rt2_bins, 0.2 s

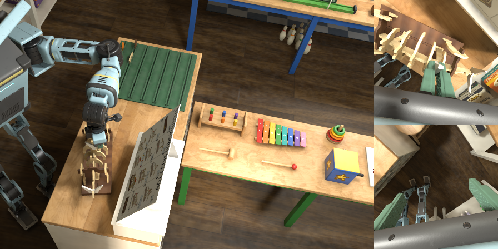R 433 -345 374, 0 0 -100, 0 -100 0, 110. L 512 175 250, -1 1 -100, 83 -56 -2, 5. Base. Camera 1212 -321 1567, -31 50 -81, 77 64 9

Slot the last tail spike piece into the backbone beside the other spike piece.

0 128 128 128 128 128 128 0 150 98 122 128 128 111 255 128 128 128
